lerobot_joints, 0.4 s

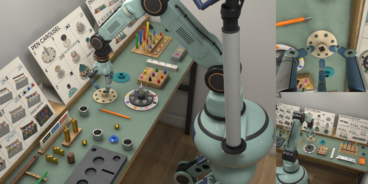R joints 11 32 98 2 41 37, 489 -99 59, 0 -1 -100, 65 -76 0, 46, tips 0 -31 147, 27 15 146, -27 15 146. Torso joints 248. Base. Camera -34 1311 1187, 20 -77 -61, -97 -25 0
{"j1.pos": 10.8, "j2.pos": 32.3, "j3.pos": 97.9, "j4.pos": 2.1, "j5.pos": 40.8, "j6.pos": 37.5, "grip.pos": 32, "thumb_x.pos": 0.0, "thumb_y.pos": -31.2, "thumb_z.pos": 146.6, "index_x.pos": 26.6, "index_y.pos": 15.0, "index_z.pos": 146.5, "middle_x.pos": -26.5, "middle_y.pos": 15.3, "middle_z.pos": 146.2, "t1.pos": 248.3, "forward.pos": 0.0, "left.pos": 0.0, "turn_left.pos": 0.0}

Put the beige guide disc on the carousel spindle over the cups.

{"j1.pos": 10.8, "j2.pos": 32.7, "j3.pos": 98.1, "j4.pos": 2.2, "j5.pos": 40.1, "j6.pos": 37.4, "grip.pos": 32, "thumb_x.pos": 0.0, "thumb_y.pos": -31.3, "thumb_z.pos": 146.5, "index_x.pos": 26.6, "index_y.pos": 15.2, "index_z.pos": 146.4, "middle_x.pos": -26.6, "middle_y.pos": 15.4, "middle_z.pos": 146.1, "t1.pos": 248.3, "forward.pos": 0.0, "left.pos": -0.1, "turn_left.pos": 0.0}
